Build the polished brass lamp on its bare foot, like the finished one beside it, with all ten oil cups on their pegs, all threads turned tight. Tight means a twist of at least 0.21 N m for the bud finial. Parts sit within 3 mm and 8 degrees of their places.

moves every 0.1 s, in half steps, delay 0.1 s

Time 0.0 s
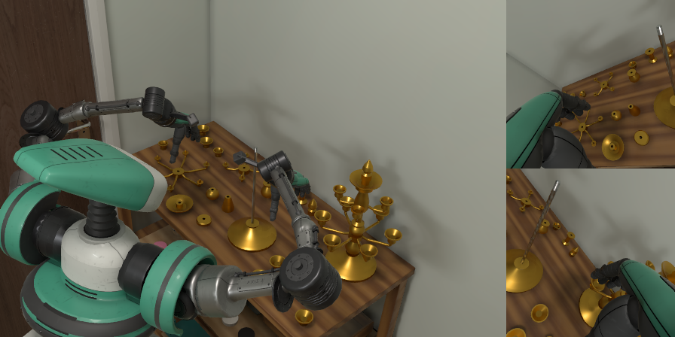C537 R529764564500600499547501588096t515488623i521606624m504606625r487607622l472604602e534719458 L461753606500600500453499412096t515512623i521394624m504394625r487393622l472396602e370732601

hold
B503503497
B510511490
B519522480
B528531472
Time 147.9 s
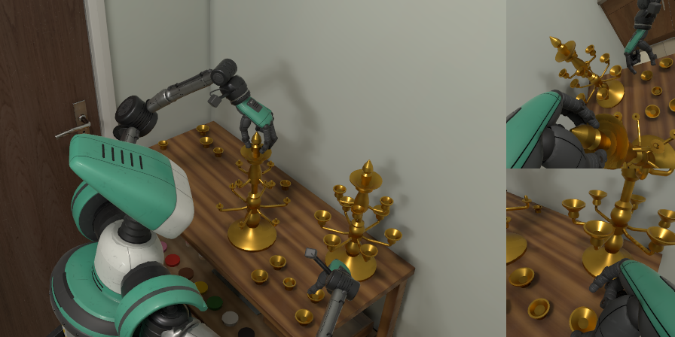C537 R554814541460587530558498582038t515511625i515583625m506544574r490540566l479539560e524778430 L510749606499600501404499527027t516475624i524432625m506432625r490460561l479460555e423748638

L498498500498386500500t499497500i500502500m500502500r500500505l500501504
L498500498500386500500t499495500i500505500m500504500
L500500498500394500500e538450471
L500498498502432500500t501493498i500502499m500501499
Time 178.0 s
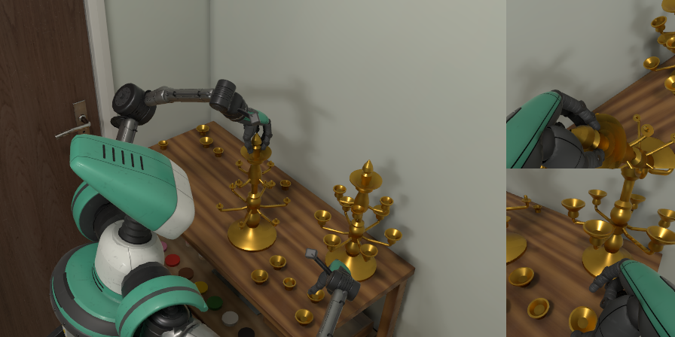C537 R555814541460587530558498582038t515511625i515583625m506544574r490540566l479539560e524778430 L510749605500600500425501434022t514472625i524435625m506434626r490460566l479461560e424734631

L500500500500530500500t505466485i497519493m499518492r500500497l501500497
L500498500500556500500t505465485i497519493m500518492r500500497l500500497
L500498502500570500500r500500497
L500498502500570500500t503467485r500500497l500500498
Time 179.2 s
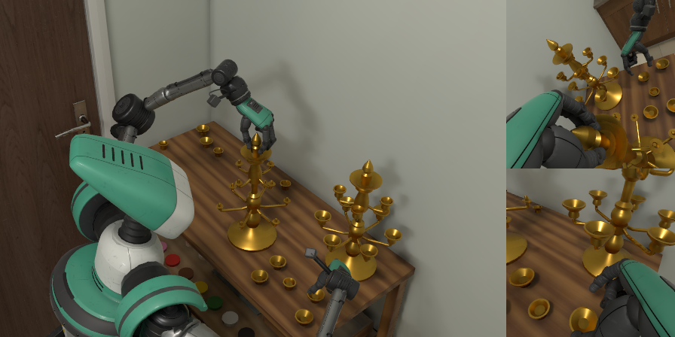C537 R554814541460587530558498582038t515511625i515583625m506544574r490540566l479539560e524778430 L510749606500600500411500546019t516471624i523437626m506437625r490459557l478458552e422746637

L502500498500570500500t500476492m499511496r500499499
L502500498500570500500t499477492i498512496m500510496r500499499
L502500498502572500500e553496484
L502500498502568500500
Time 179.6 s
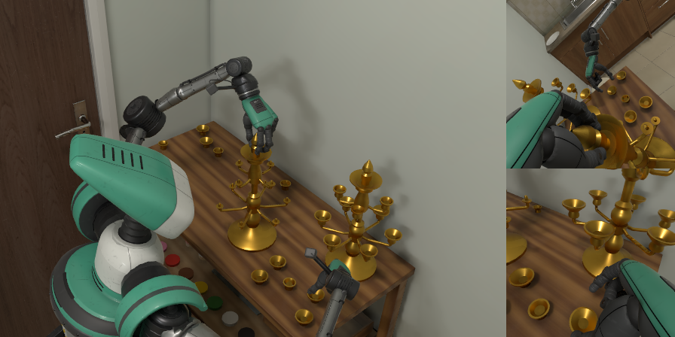C537 R554814541460587530558498582038t515511625i515583625m506544574r490540566l479539560e524778430 L510750606500600500444500583019t517472624i525437626m506437625r490458556l478458551e431747636

L502500498502544502500
hold
hold
L500500498500500500500
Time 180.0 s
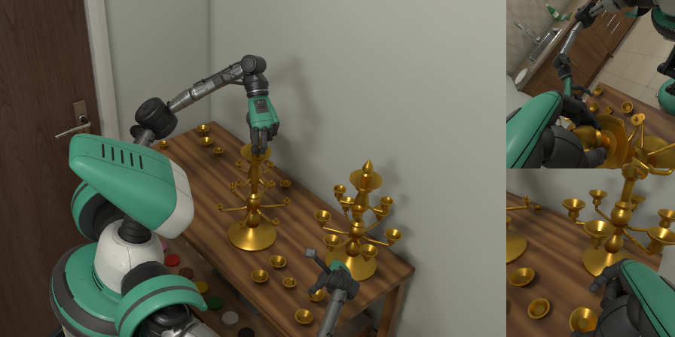C537 R554814541460587530558498582038t515511625i515583625m506544574r490540566l479539560e524778430 L510750606500600500474500596019t517472624i525437626m507437625r490457556l478458551e438747633

Lt498475491
hold
Lt498481494i498509497m499508497
L502500498502502502500t499494498i499503499m500503499
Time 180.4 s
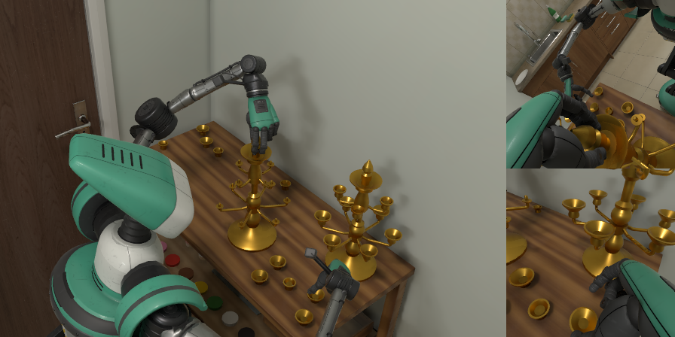C537 R554814541460587530558498582038t515511625i515583625m506544574r490540566l479539560e524778430 L510750606501600499474501596019t517472624i525437626m507437625r490457556l478458551e438747634

L502500498502504502500t500501500i500499500m500499500
Lt500501500i500499500m500499500
L500500498502498500500t499501500i500498500m500498500
Lt499501500i500498500m500497500
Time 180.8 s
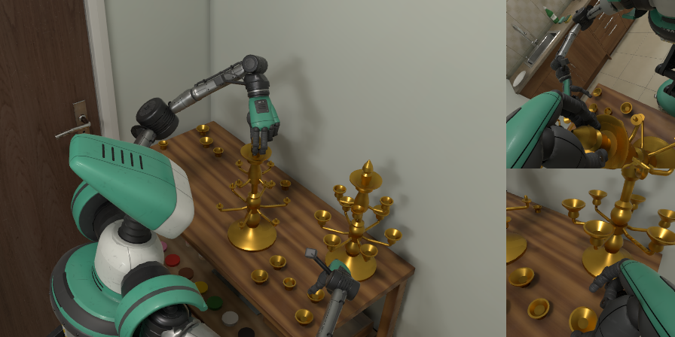C537 R554814541460587530558498582038t515511625i515583625m506544574r490540566l479539560e524778430 L510750605500600500476500597024t518475625i525435626m506436626r490457556l478458551e439747633

L500500500500490500500t499503500i500495500m500495500r500501501l500501501
L500498500500460500500t498503500r500503503l500500503
L498498502500426500500t498501500i499498500r500502506l500501504e438500519
L496498502500408500500t499499500l501503504
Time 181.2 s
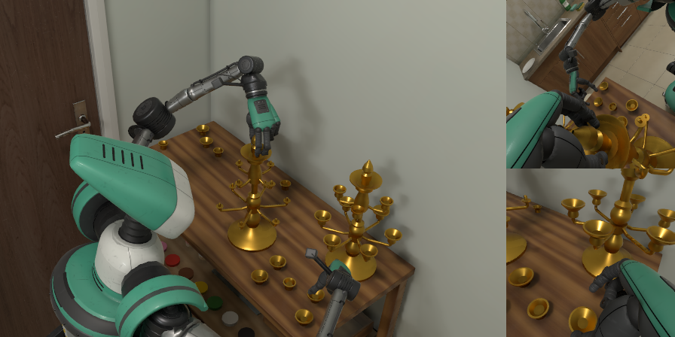C537 R555814541460587530558498582038t515511625i515583625m506544574r490540566l479539560e524778430 L511750605500600500457500590031t516477625i524431626m507431626r490460558l478458553e436747634

L496498500500404500500t499495500i499505500m500504500r500500507l501502506
L498498498500406500500t500494500i500507500m500506500l501501504e441494507
L500500500498412500500t500494500i500507500m500506500
L500498500498444498500t500499500i500505500m500506500
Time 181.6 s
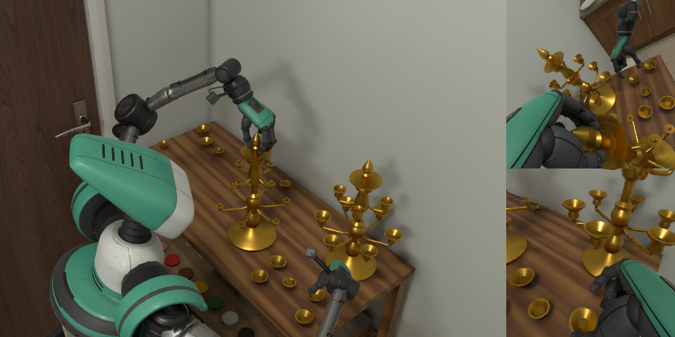C537 R554814541460587530558498582038t515511625i515583625m506544574r490540566l479539560e524778430 L510750606499600501410499545023t515474625i524436626m507435626r490460566l479461559e423746637

Lt502486496i499507497m499506497r500500499l500500499
L500500500t504472490i498512495m499511494r500500497l500500497
L498500500500506500500t505467487i497514494m499513493l501500497
L500498500500518500500r500500497
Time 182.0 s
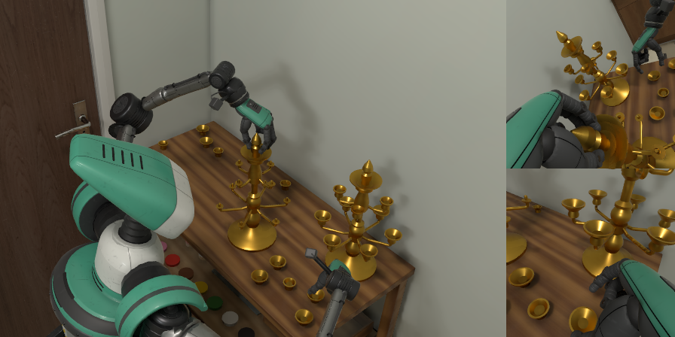C537 R554814541460587530558498582038t515511625i515583625m506544574r490540566l479539560e524778430 L510750606500600500404500529019t514472624i524437625m506438625r490460564l478461557e420746637

L502498500500532500500t505472490m500512495r500500497l501499498
L502498498500540500500t505470488i498516494m500512494l501499498
L500498498500540500500i498517494m500512494r500500497l500500498e518498497
L500498498500540500500t502470488i498516494m500511495l500500498
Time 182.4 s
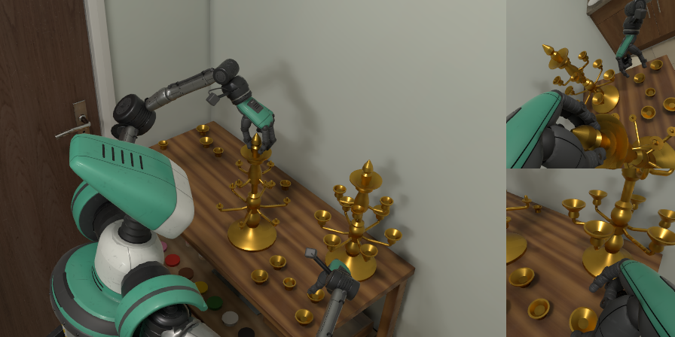C537 R554814541460587530558498582038t515511625i515583625m506544574r490540566l479539560e524778430 L510750606500600500413500550019t517472624i524437625m506438624r490460561l479460555e422747637

L500498496500542500500t500474490i498514495m500509496r500499497l500500498
L500498496500542500500t500473490i497515495m500510496l500499498
L500498496500540500500t500472489r500499498
L500498496500540500500r500499498l500499499
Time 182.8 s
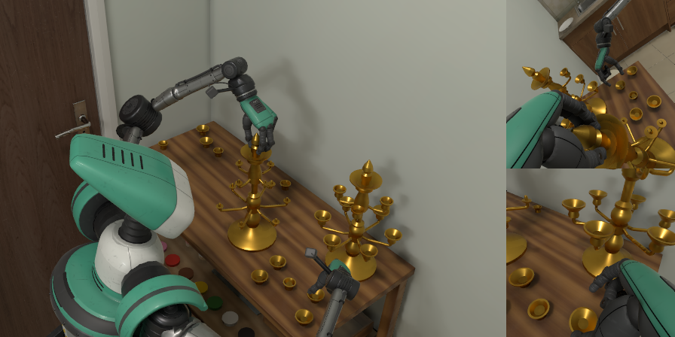C537 R554814541460587530558498582038t515511625i515583625m506544574r490540566l479539560e524778430 L510750606500600500431500572019t517471624i524436626m506438625r490459558l479460552e426747637

L500498496500540500500t499473490l500499499
L500498496500542500500m500509496r499499499e529494490
L500498496502540500500
L500498496502526500500t497473490r500498499
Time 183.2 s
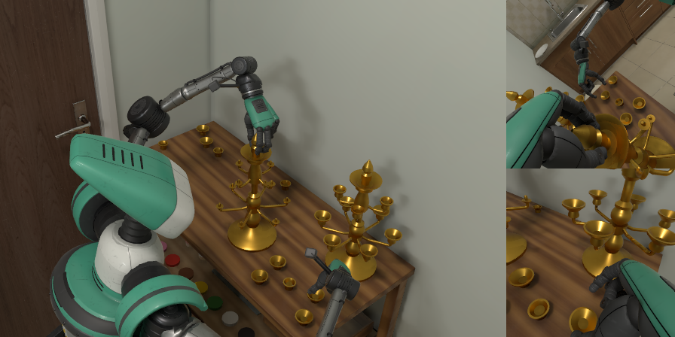C537 R554814541460587530558498582038t515511625i515583625m506544574r490540566l479539560e524778430 L510750606500600500453500588019t519471624i523436626m506439625r490458556l478458551e432747635

hold
L498498498t495474490i499515495m500508496r500499500
hold
Lt496480493i499512496m500506497
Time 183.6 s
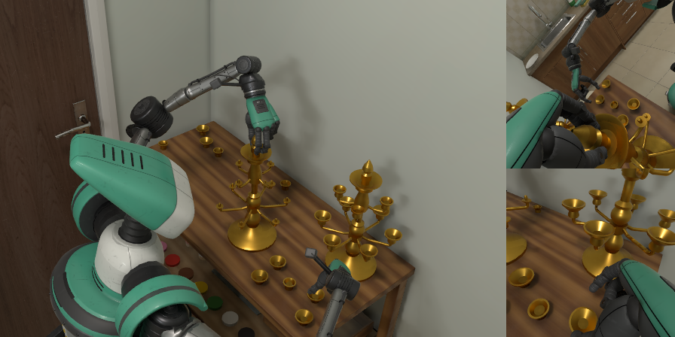C537 R554814541460587530558498582038t515511625i515583625m506544574r490540566l479539560e524778430 L510750606500600500460500592019t518471624i524436626m506439625r490457556l478458551e435746635

L498498498500504500500t499493498i499504499m500502499
Lt501500500i499499500m500499500
Lt500501500i499499500m500499500
Lt500501500i499498500m500498500
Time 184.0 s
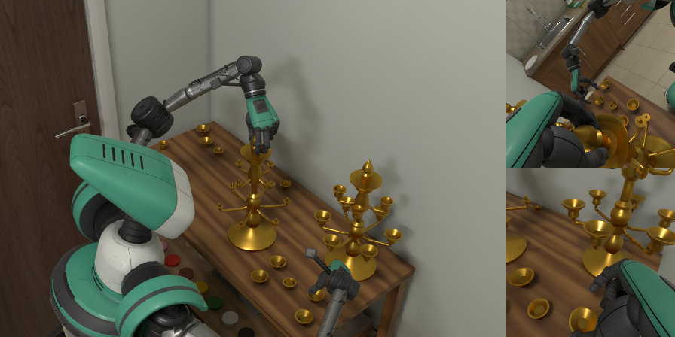C537 R555814541460587530558498582038t515511625i515583625m506544574r490540566l479539560e524778430 L510750606500600500461500592022t519474625i523435626m505437625r490457556l478458551e435746634

L500500498500498500500t500501500i500498500m500498500
L500500500500490500500t500503500i500496500m500496500
L500500500500456500500t500503500
L498498500500420500500t496499500i501505500m501502501r500503510l501503509
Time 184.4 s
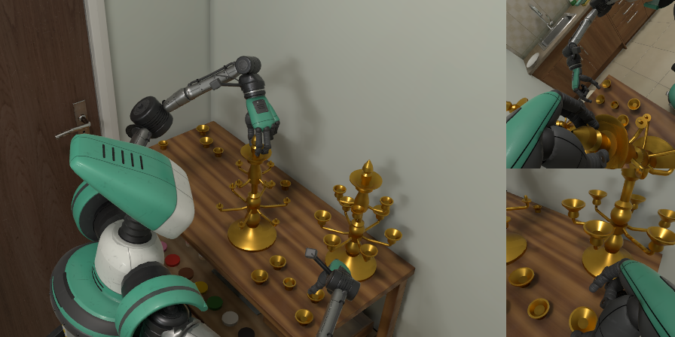C537 R555814541460587530558498582038t515511625i515583625m506544574r490540566l479539560e524778430 L510750605500600500456500590028t519476625i523431626m505434625r490457556l478458551e434747635

L496498502500400500500t496499500e429494512
L496498500498402500500i501507500m501505500
L498498500498438498500t499494499i500503499m500502499l500500501
Lt501483496i499508497m499507496r500500499l500499498
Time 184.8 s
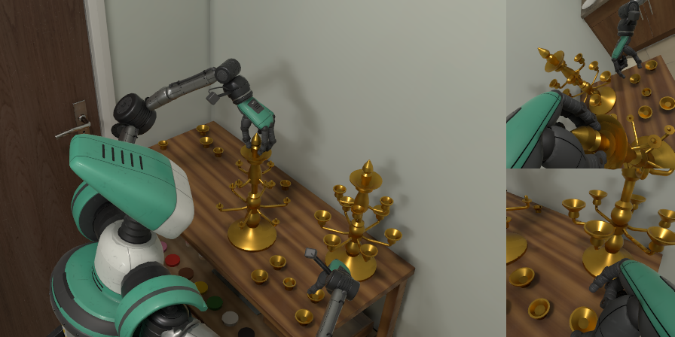C537 R554814541460587530558498582038t515511625i515583625m506544574r490540566l479539560e524778430 L510750605499600500411500545024t515476625i524437626m507436626r490460566l479461560e422746637

Lt503472491i498513495m499513494r500500497l501500497
L500498502500504500500t504464485i497517493m499517492l501499497
L502498502500518500500t503466485r500500497
L502498500500534500500t503466485i496518493m500518492r500500497l501500498
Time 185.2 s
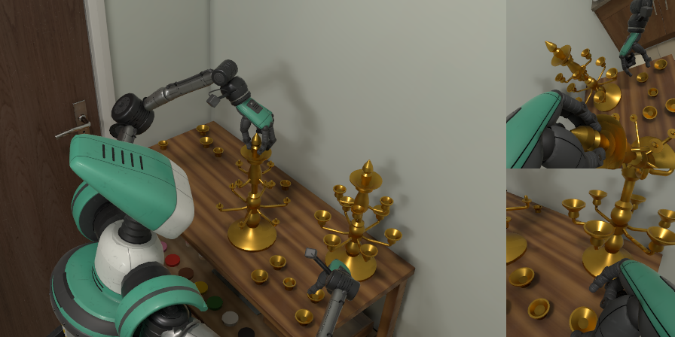C537 R554814541460587530558498582038t515511625i515583625m506544574r490540566l479539560e524778430 L510750605500600500410500543018t516471624i525438625m505437625r490460563l479461556e421746637

L502498500500540500500t502466486m500517492l500500498
L502498500500542500500t500468487m500516493r500500497l500500498
L500498498500542500500t498469488i497517494m499514494l500500498
L500498498500542500500t495471489i498516494m499512495r500499497l500499498e525496494
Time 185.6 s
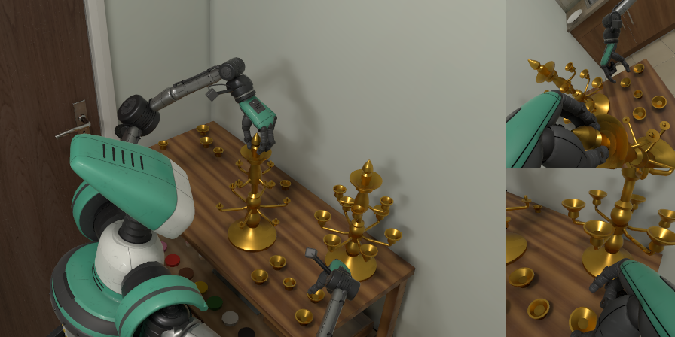C537 R554814541460587530558498582038t515511625i515583625m506544574r490540566l479539560e524778430 L510750606500600500425500566018t521472624i523438625m506439625r490460560l479460554e425747637

L500498500500542500500t494473490i498515495m500511495l500499498
L500498500500542500500t493474491m500510496
L500498498500542500500t492475491i498514495m500509496r500499499l500499499
L500498498500540500500t491476491
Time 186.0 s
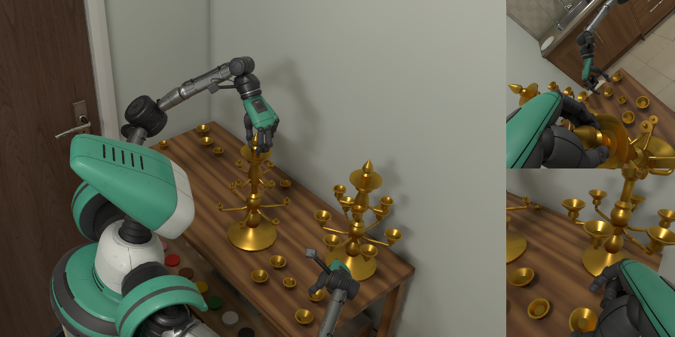C537 R554814541460587530558498582038t515511625i515583625m506544574r490540566l479539560e524778430 L510750606500600500447500585019t521472624i523437626m505439625r490459557l478459552e430747636

L500498498500526500500t490477491m501508496r499499499l500499499
Lt489476491r499499499
hold
Lt489475491r500499500
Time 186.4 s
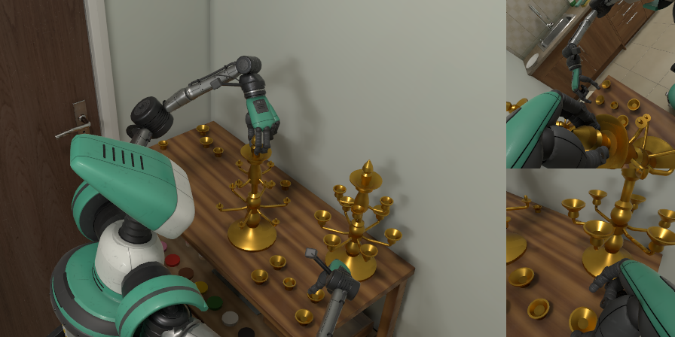C537 R554814541460587530558498582038t515511625i515583625m506544574r490540566l479539560e524778430 L510750605500600500460500591019t521472624i523437626m506439625r490458556l478458551e435747635

hold
Lt489474490m500509496
L498498500
hold
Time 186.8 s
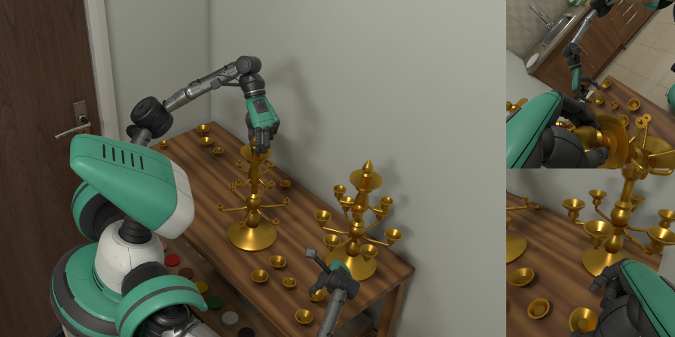C537 R554814541460587530558498582038t515511625i515583625m506544574r490540566l479539560e524778430 L510750605500600500459500591019t519472624i523437626m506439625r490457556l478458551e435747635

Lt489474490
hold
hold
Lt494487496i499507498m500505498
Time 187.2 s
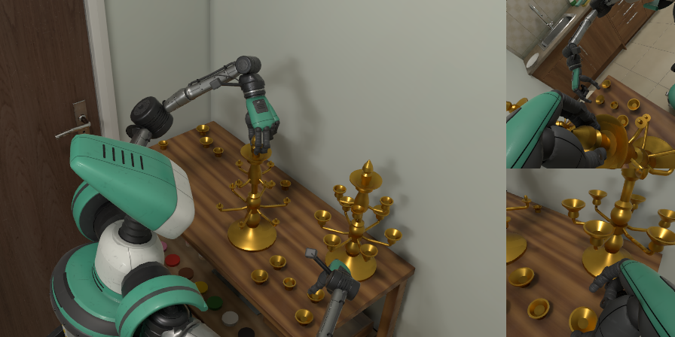C537 R554814541460587530558498582038t515511625i515583625m506544574r490540566l479539560e524778430 L510750605500600500459500591019t517472624i523437626m506438625r490457556l478458551e435747635

Lt501500500i500501500m500501500
L498496500500500500500t501501500i500499500m500499500
L498498500t501501500i500499500m500498500
L498498500t500501500i500498500m500498500
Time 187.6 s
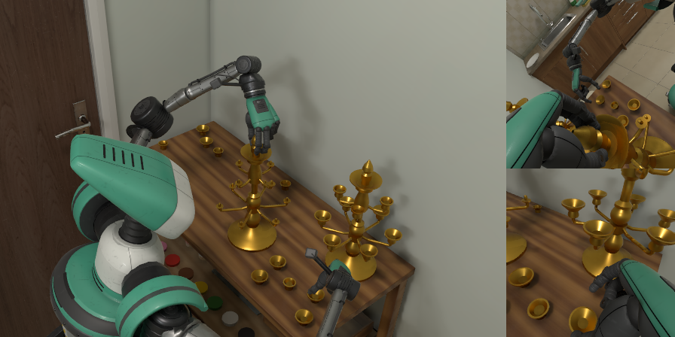C537 R555814541460587530558498582038t515511625i515583625m506544574r490540566l479539560e524778430 L510749605500600500459500591023t518474625i524435626m506437626r490457556l478458551e435747635

L498498500500498500500t500502500i500498500m500498500
Lt499507500i500492500m500490500r500501502l500501503
L500500500t498506500i500492500m500490500r500502506
Lt498504500l501502506
Lt498501500l501501503
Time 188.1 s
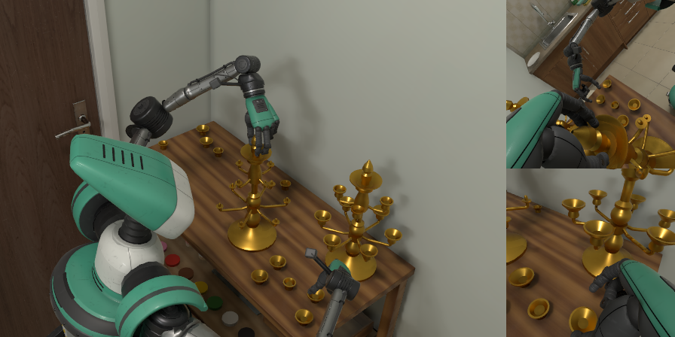C537 R554814541460587530558498582038t515511625i515583625m506544574r490540566l479539560e524778430 L510749606500600500458500591037t517480625i524428626m506428626r490459559l478459553e434747635

Lr500500502l500500503
Lr500500502l500500502
Lr500500502
Lr500500502
Lr500500502l501500501
L498500500
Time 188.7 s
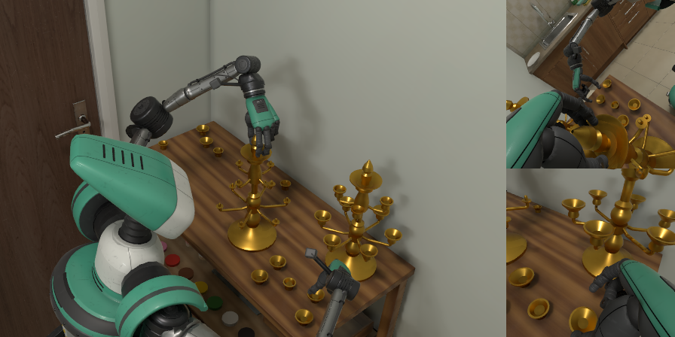C537 R554814541460587530558498582038t515511625i515583625m506544574r490540566l479539560e524778430 L510749606500600500458500591040t515481625i524426626m506425626r490459565l478460558e435747635

hold
Ll500501501
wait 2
L494486498500498500500
L488470495500496500500
L483458491500494500500
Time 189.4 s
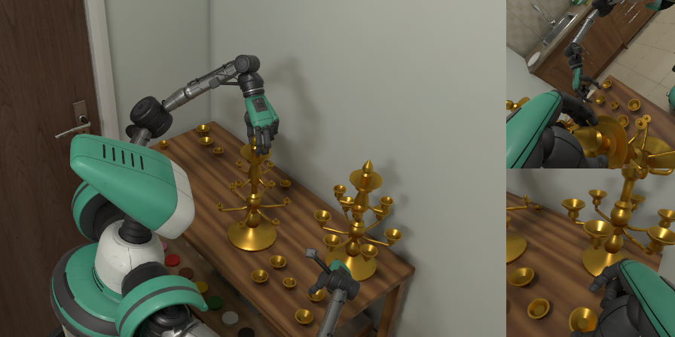C537 R555814541460587530558498582038t515511625i515583625m506544574r490540566l479539560e524778430 L509748605500600500457500590040t515481625i524426626m506425626r490459566l479461560e434747635

L477454486e491476493
R500500498 L468444479500496500500
L456432470500496500500
L441434457500496500500
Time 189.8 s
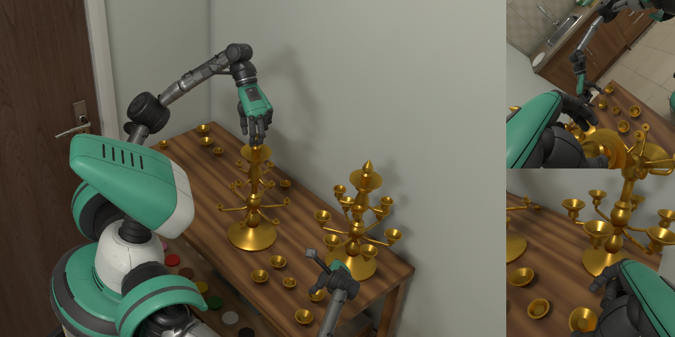C537 R555814541460587530558498582038t515511625i515583625m506544574r490540566l479539560e524778430 L504737602500600500454500589040t515481625i524426626m506425626r490459566l479461560e433742633

L430446446
L428476444e459496507
L434508451e455508512
L452542470500502500500e456526519
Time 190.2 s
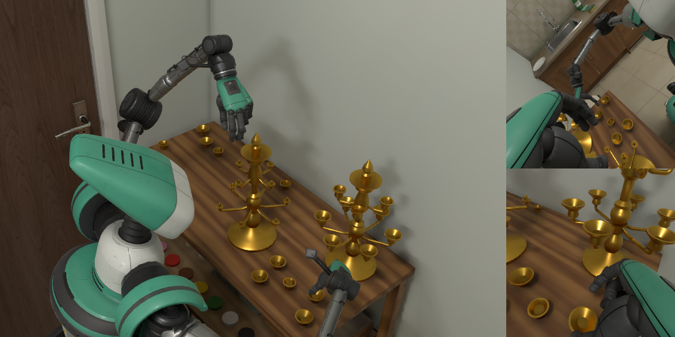C537 R555814541460587530558498582038t515511625i515583625m506544574r490540566l479539560e524778430 L490729592500600500453500588040t515481625i524426626m506425626r490459566l479461560e428739633

L475564492500504500500e462538521
L507578513500506502500e476540518
L530578522498506502500e491534513
L539562513498504500500
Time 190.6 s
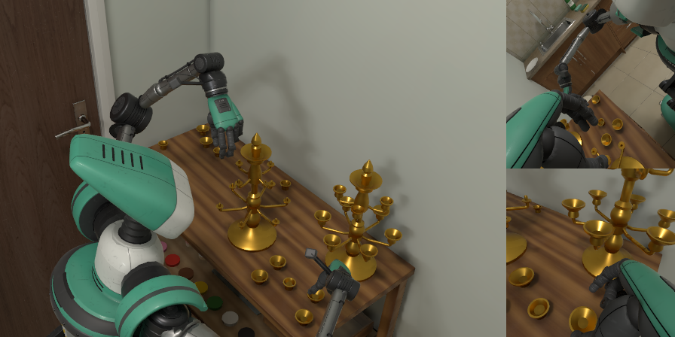C537 R554814541460587530558498582038t515511625i515583625m506544574r490540566l479539560e524778430 L487742591500600500456499590040t515481625i524426626m506425626r490459566l479461560e420745637

L534538499500504500500
L519518493
hold
hold
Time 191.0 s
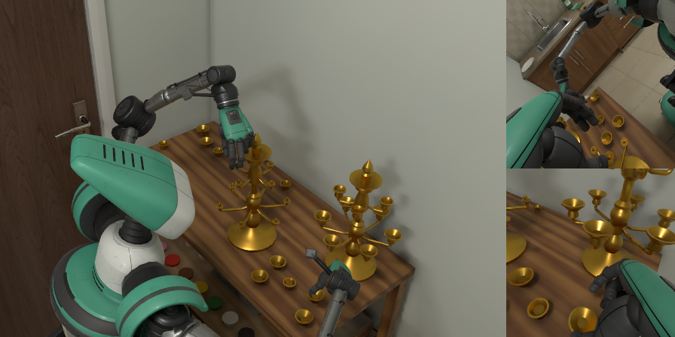C537 R555814541460587530558498582038t515511625i515583625m506544574r490540566l479539560e524778430 L493750591499600500458500591040t515481625i524426626m506425626r490459566l479461560e422748638

hold
R500526504 L500498500
R500550504
R500558504
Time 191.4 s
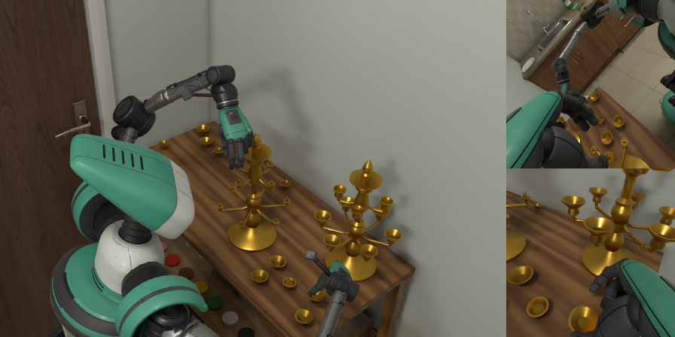C537 R554817541460587530558498582038t515511625i515583625m506544574r490540566l479539560e524779430 L493750591500600500458500591040t515481625i524426626m506425626r490459566l479461560e422748638

R500548502t500502500i500497500
R498532502t500505500i500495500
R498516500i500495500
Rt500504500i500495500
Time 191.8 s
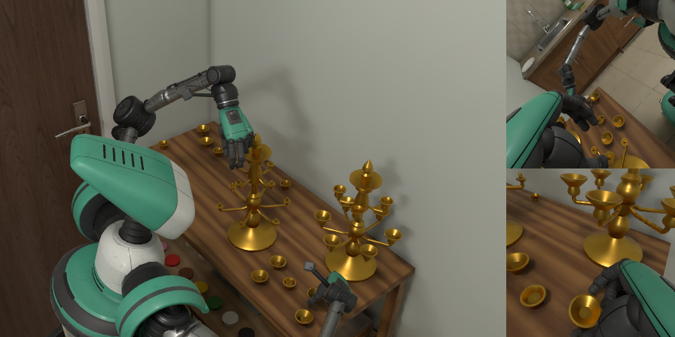C537 R554826542460587530558498582033t515514625i515579625m506544574r490540566l479539560e524782431 L493749591500600500458500591040t515481625i524426626m506425626r490459566l479461560e422748638

Rt500503500i500495500
Rt500504500i500495500
Rt500499500i500499500
Rt500504499i500495499m500500499r500500499l500500499
Rt501508499i501492499m500500497r500500497l500500497
Rl501500497
